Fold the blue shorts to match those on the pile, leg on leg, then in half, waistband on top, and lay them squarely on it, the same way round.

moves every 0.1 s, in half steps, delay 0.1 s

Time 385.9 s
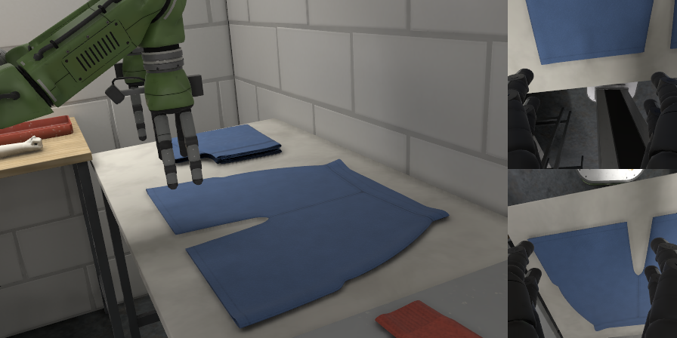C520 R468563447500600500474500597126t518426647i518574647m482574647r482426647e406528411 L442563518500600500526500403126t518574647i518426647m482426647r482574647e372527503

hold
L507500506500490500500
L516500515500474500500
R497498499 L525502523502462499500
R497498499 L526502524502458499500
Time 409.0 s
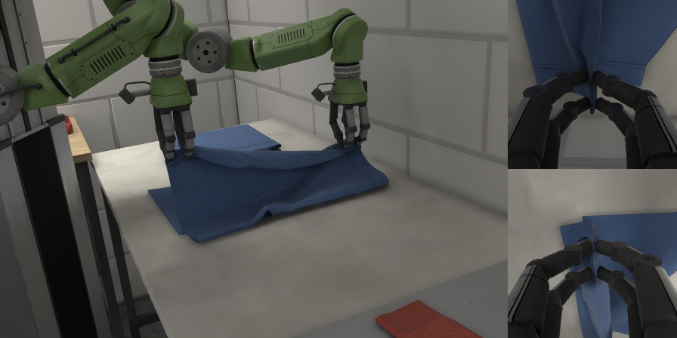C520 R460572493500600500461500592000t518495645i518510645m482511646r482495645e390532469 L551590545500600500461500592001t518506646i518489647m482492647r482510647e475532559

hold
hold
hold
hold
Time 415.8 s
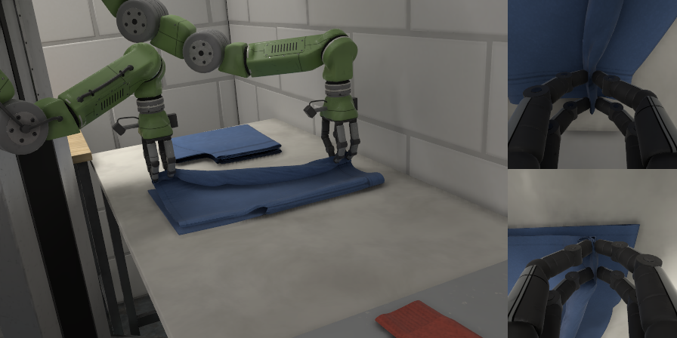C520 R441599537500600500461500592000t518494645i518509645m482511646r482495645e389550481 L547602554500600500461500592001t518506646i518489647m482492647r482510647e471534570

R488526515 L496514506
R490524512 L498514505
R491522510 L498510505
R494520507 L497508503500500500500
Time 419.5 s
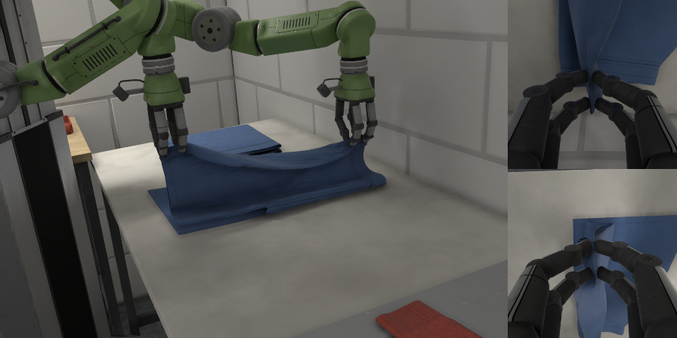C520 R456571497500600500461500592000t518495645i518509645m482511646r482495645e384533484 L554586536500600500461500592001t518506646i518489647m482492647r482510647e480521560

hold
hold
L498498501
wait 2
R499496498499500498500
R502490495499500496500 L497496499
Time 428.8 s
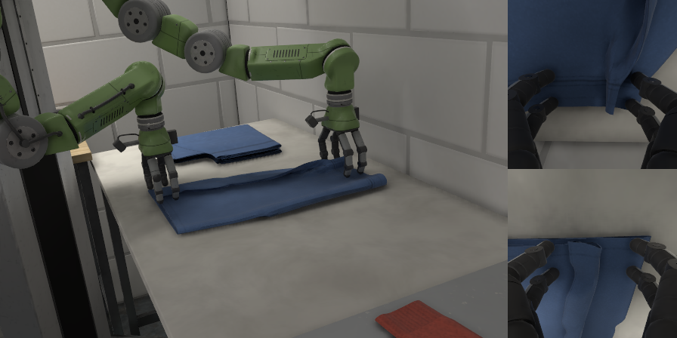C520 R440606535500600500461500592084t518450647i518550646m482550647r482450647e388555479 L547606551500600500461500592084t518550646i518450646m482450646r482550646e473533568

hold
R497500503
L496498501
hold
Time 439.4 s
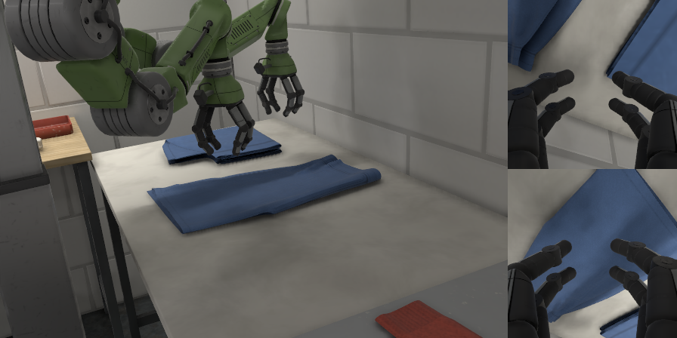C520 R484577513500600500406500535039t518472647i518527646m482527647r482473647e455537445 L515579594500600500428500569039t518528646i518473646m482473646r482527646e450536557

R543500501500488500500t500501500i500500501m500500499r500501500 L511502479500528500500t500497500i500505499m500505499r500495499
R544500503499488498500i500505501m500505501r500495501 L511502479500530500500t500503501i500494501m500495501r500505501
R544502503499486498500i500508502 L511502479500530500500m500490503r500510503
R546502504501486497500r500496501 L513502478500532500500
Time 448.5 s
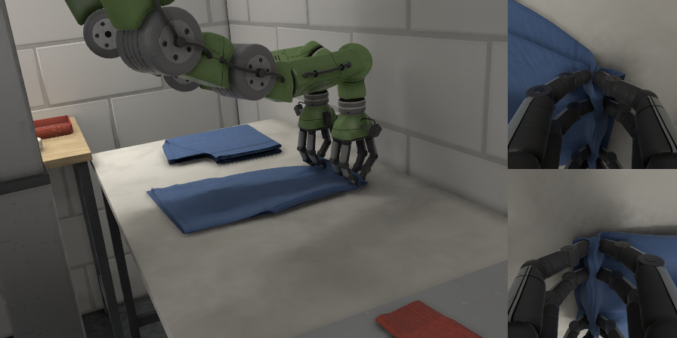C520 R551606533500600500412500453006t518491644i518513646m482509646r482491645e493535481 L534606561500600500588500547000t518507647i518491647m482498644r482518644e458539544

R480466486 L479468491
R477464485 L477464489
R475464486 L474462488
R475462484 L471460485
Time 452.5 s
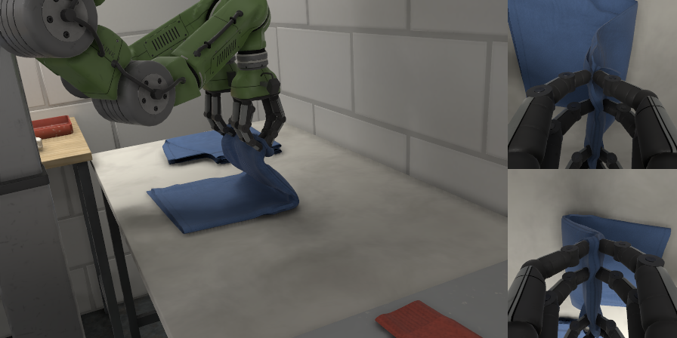C520 R497575504500600501412500453006t518492644i518513647m482509646r482491645e454534444 L480575532500600500588500547000t518507647i518491647m482498644r482518644e408536534

R459520475 L456520478
R459522475 L456522478
R459526477 L458524479
R459528477 L458528479
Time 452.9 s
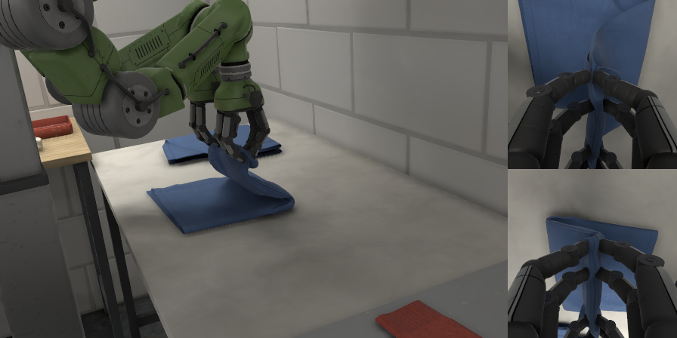C520 R489579499500600501412500453006t518492644i518513647m482509646r482491645e449537437 L473579528500600500588500547000t518507647i518491647m482498644r482518644e400539535

R462528478 L459528481
R462530478 L461530480
R463532480 L461532482
R464534479 L464532484
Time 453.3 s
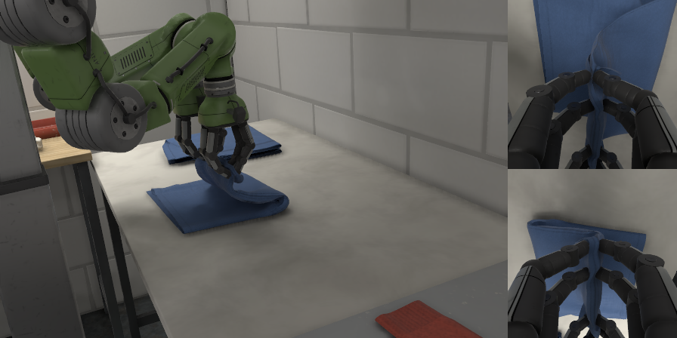C520 R482585495500600500412500453005t518492644i518513647m482509646r482491645e446539429 L465585524500600500588500547000t518507647i518491647m482498644r482518644e392543538

R467534480e492520467 L466532483
R470534481e496514482 L468532484e472510517
R470534483 L469534486
R473530484 L472530487
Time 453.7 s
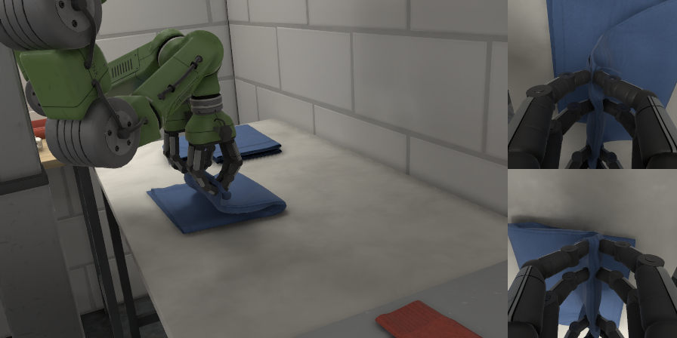C520 R475592492500600500412500453005t518492644i518513647m482509646r482491645e445542423 L459592520500600500588500547000t518507647i518491647m482498644r482518644e386545541

R475532484 L474530488
R477530485 L477530489
R481528488 L479528491
R483528489 L479528491
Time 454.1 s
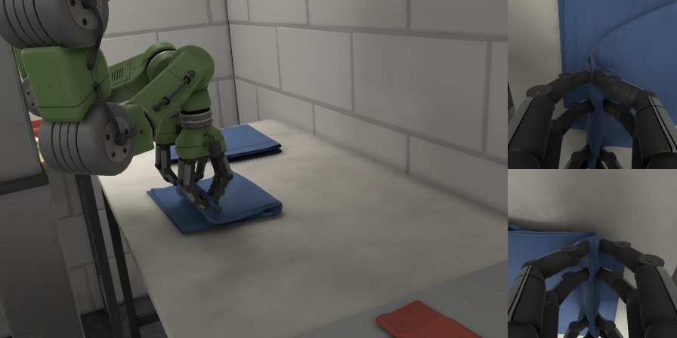C520 R471598490500600500412500453005t518492644i518513647m482509646r482491645e445543417 L454598518500600500588500547000t518507647i518491647m482498644r482518644e383546545

R486526490 L483524494
R486522490 L485522495
R488518492 L488518496
R491516493 L490516495
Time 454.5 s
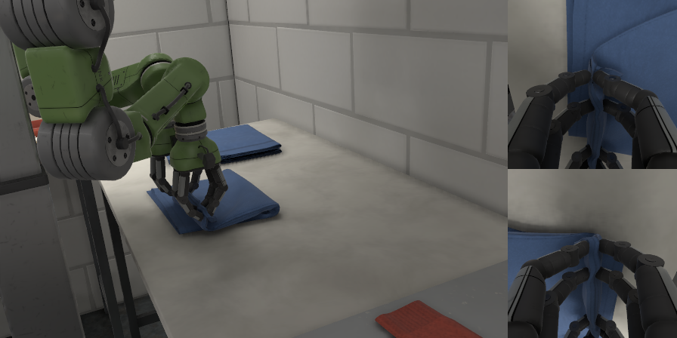C520 R468602488500600501412500453005t518492644i518513647m482509646r482491645e446543414 L451602516500600500588500547000t518507647i518491647m482498644r482518644e381547547

L493510498
R499506496
hold
hold
R496504495 L497502499
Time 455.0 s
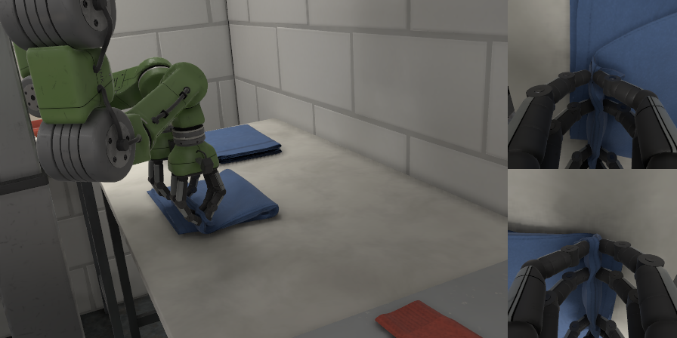C520 R467603488500600501412500453005t518492644i518513647m482509646r482491645e446543414 L451603516500600500588500547000t518507647i518491647m482498644r482518644e381547548

R493504492 L497504497
R491506488 L496506495
R494506489t501524486i500459472m500460472r500537475 L496506495t500469480i500543469m500534474
R495506491t501511494i500473485m500476485r500522487 L495504498t500484490i500527484m500519488r500477490
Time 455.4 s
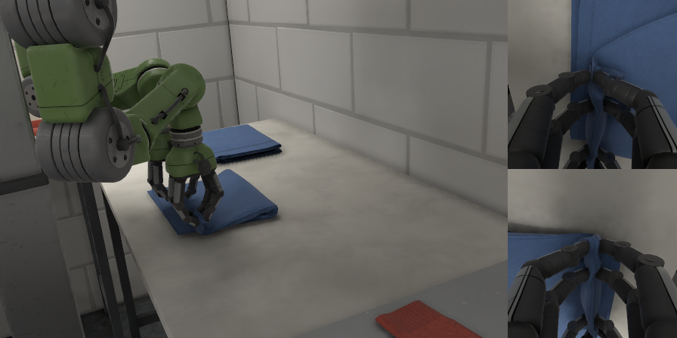C520 R466604487500600501412501453006t518492644i518513647m482509646r482491645e446543412 L450604515500600500588500547000t518507647i518491647m482498644r482517644e381547548

Rt501482503i500508499m500511500r500488501 L496502500t500516500i500490499m500483502r500507501
Rt500461503i500533500m500537501r500462502 Lt500533501i500462500m500456503r500530502
Rt500460501i500540500m500542500r500457501 Lt500541500i500455500m500451501r500536502
R500500500r500465499 Lt500530499i500466499m500465499r500531500
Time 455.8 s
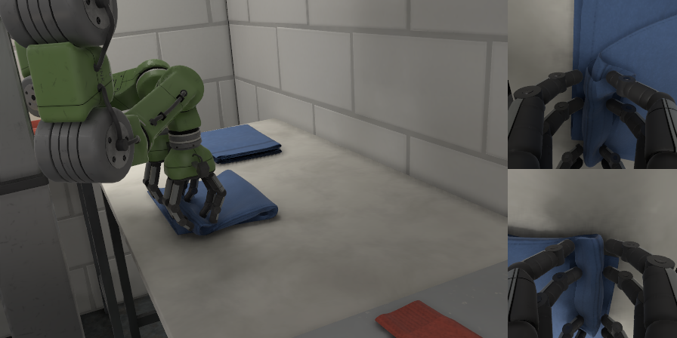C520 R466604486500600500412500453065t518457648i518538648m482538648r482462648e446543411 L450604515500600500588500547059t518538648i518463648m482463648r482540647e381547549

Rt500492499i500513499m500513499r500487499 Lt500513498i500487498m500486498r500511499
Rt501500500i500503500m500503500r500498500 Lt500503500i500497500m500497500r500501500
Rt500502500 Lt500499500m500501500
Ri500499500r500502500 L499500498
R497500499
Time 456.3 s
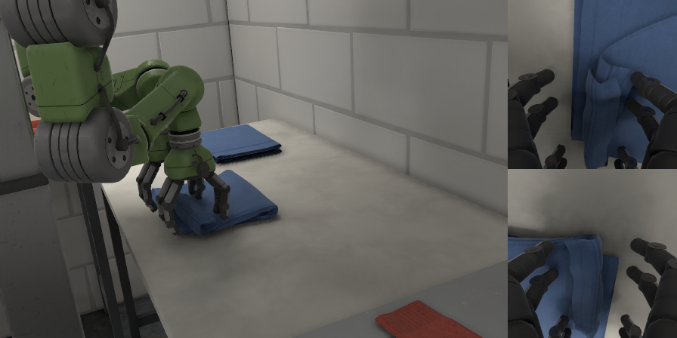C520 R466604486500600500412500453084t518450646i518551647m482550647r482449647e446543411 L450604515500600500588500547084t518550646i518450647m482450646r482551647e381547549

L497500499
R497498499
L497500499
R497500499
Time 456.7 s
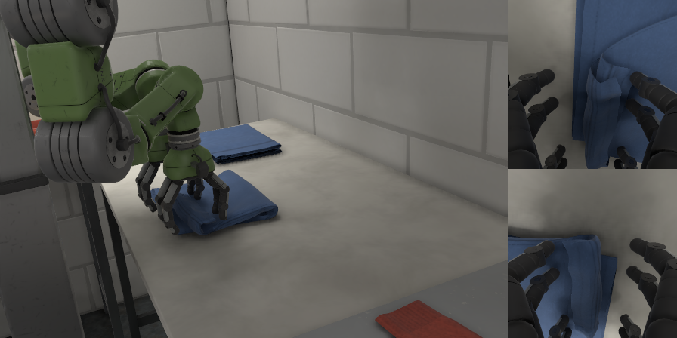C520 R465604486500600500412500453084t518450646i518550647m482550647r482450646e446543411 L449604515500600500588500547084t518550646i518450647m482450646r482550647e381547549

R497500499 L497500499
hold
L497498499
R497500499
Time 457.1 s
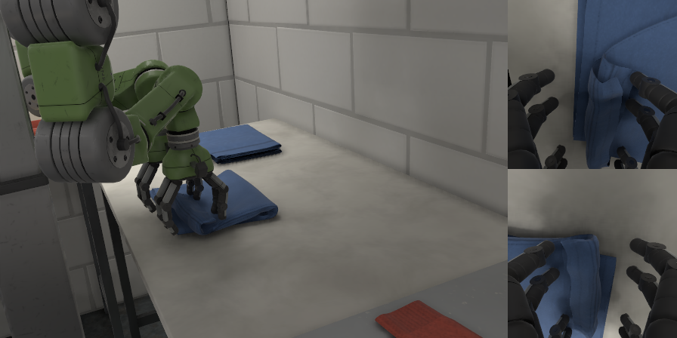C520 R465604485500600500412500453084t518450646i518550647m482550647r482450646e447543411 L449604515500600500588500547084t518550646i518450647m482450646r482550647e381547549

hold
R497500499 L497500499
hold
R497500499 L497500499
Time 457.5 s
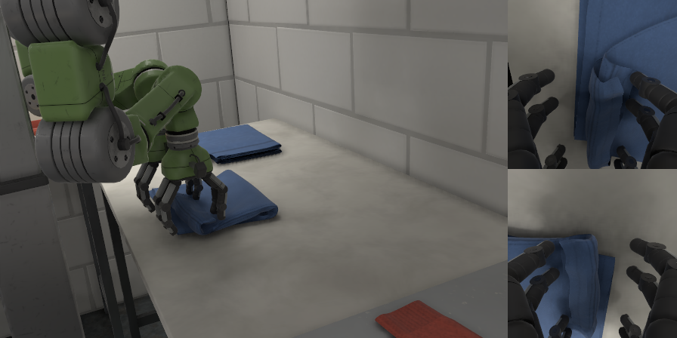C520 R464604485500600500412500453084t518450646i518550647m482550647r482450646e447543410 L448604514500600500588500547084t518550646i518450647m482450646r482550647e381547550

hold
R497500499 L497500499
hold
R497498499
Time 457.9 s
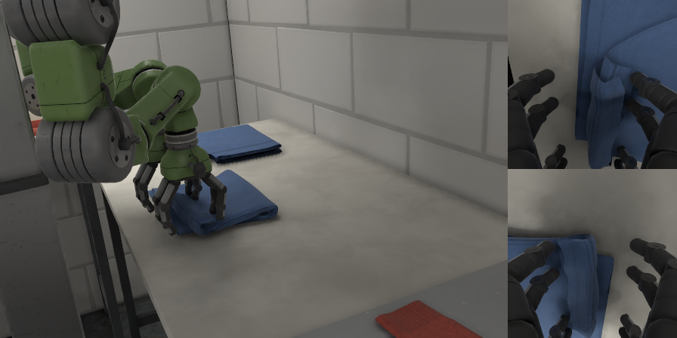C520 R464604485500600500412500453084t518450646i518550647m482550647r482450646e447542410 L448604514500600500588500547084t518550646i518450647m482450646r482550647e380546550

L497500499
R497500499
L497498499
R497500499
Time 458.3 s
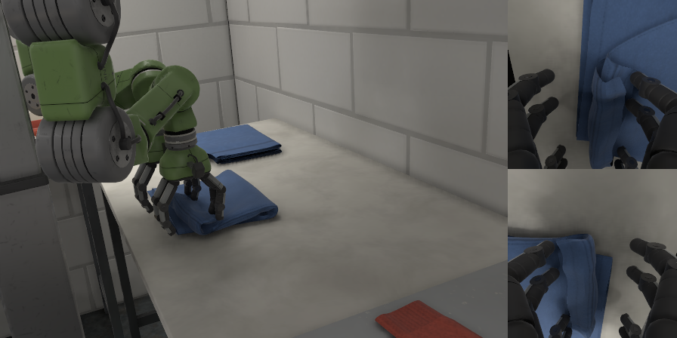C520 R464604485500600500412500453084t518450646i518550647m482550647r482450646e448542409 L448604514500600500588500547084t518550646i518450647m482450646r482550647e380546550

hold
R499500498 L497500499
R499500498
R497498499 L497500499
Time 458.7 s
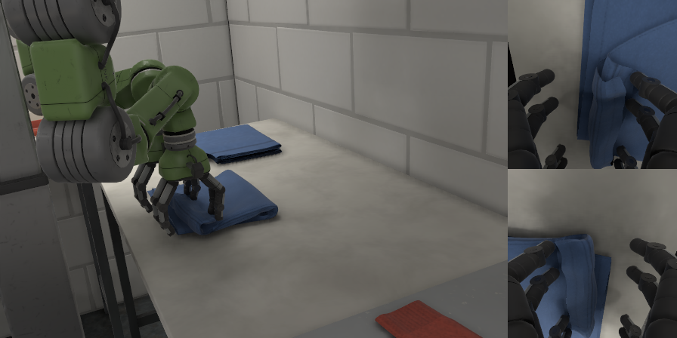C520 R463604485500600500412500453084t518450646i518550647m482550647r482450646e448542409 L447604514500600500588500547084t518550646i518450647m482450646r482550647e380546551

hold
R500500500
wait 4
L501500502
R501500502
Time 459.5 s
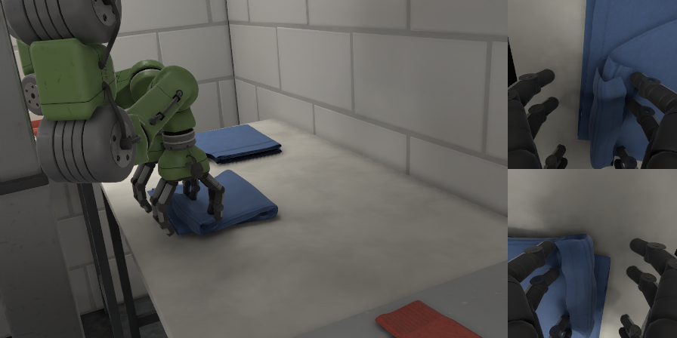C520 R463604484500600500412500453084t518450646i518550647m482550647r482450646e448542409 L447604514500600500588500547084t518550646i518450647m482450646r482550647e380546551

hold
hold
hold
R497498499499500503500 L497500499
R493498498 L495498498499500503500
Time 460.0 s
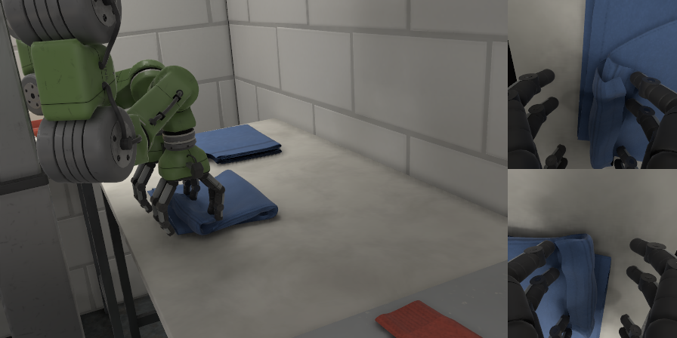C520 R463604485499600500412500453084t518450646i518550647m482550647r482450646e448542409 L447604514500600500588500547084t518550646i518450647m482450646r482550647e380546551

R492496496497500503500e502506499 L492496496498500505500
R492496495497500503500e502508499 L492496496498500505500
R492494495498500505500e500508500 L492496495498500505500
R490492495498500505500e500506500 L489492493498500505500e502500499
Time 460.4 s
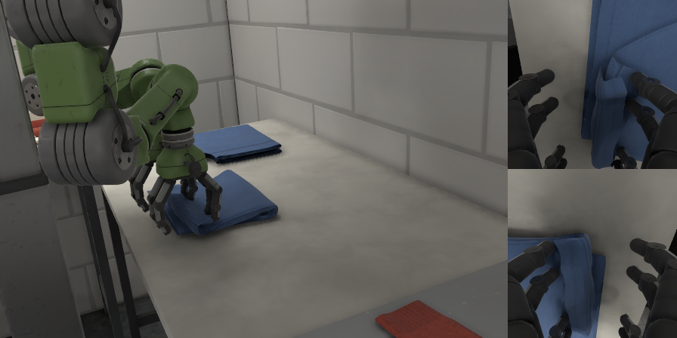C520 R461603484497600498412497453084t518450646i518550647m482550647r482450646e448543409 L445603513496600499588504547084t518550646i518450647m482450646r482550647e380547551

R490492495498500505500e500504500 L489492493498500505500e499490503
R487490494498500505500e501502502 L489490493498500505500e498488501
R487490494496500506500e500502500 L487490494498500505500e498492501
R487488494496500506500e501504502 L487488494496500506500e498498501
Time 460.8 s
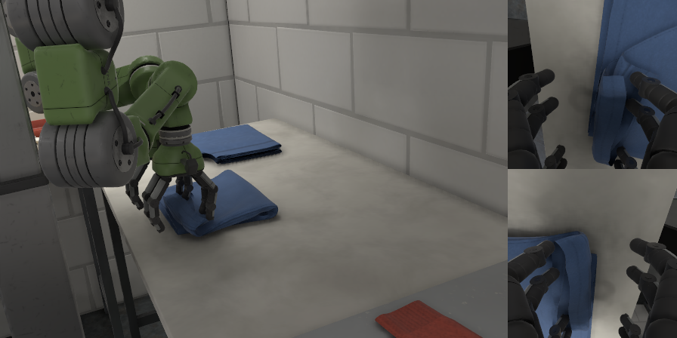C520 R459601482493600497412492453084t518450646i518550647m482550647r482450646e448544409 L443601511493600497588508547084t518550646i518450647m482450646r482550647e380545551

R486488492496500506500e502504499 L486488492496500506500e498498501
R484488491498500505500e501502497 L486488492496500506500e501496502
R484488491498500505500e501500497 L484488491498500505500e501496504
R484488491496500508500 L484488491498500505500e501496504
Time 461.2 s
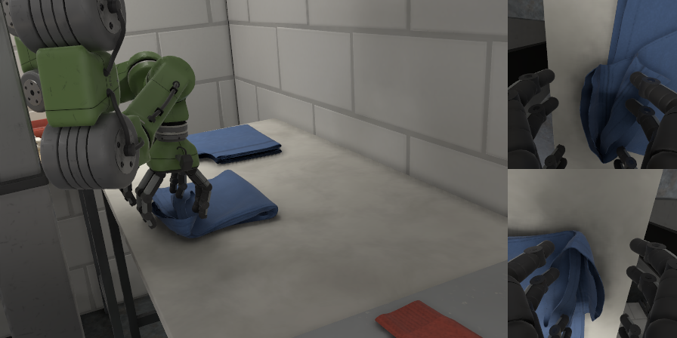C520 R455599481489599495412488453084t518450646i518550647m482550647r482450646e449544409 L440599510489599494587512547084t518550646i518450647m482450646r482550647e380544551

R484490491496500508500 L482490492496500508500e501498504
R482490492496500506500 L482492492496500508500
R481492490496500506500 L481492490496500506500
R481494490496500506500 L481492490496500506500
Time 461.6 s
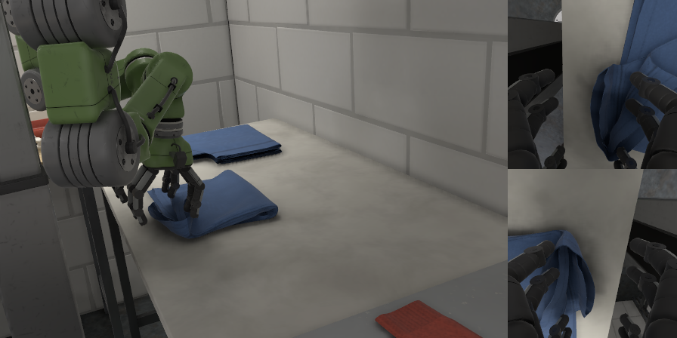C520 R452597479485599492413483454084t518450646i518550647m482550647r482450646e450543408 L436597508485599492587517546084t518550646i518450647m482450646r482550647e380544553

R481496490498500505500 L479496491498500505500
R479498489498500505500 L481498490498500505500
R479500489498500505500 L481500488498500505500
R481502488496500506500 L481500488496500506500
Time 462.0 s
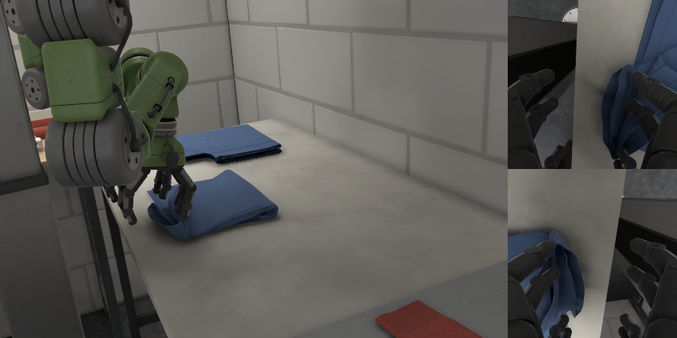C520 R447596476482598490414479454084t518450646i518550647m482550647r482450646e452543406 L432596506481598490586521546084t518550646i518450647m482450646r482550647e380544555

R481502490498500505500 L479502491498500505500
R481504490498500505500 L479504491498500505500
R482504492498500505500 L481506490498500505500
R485506493 L486506492
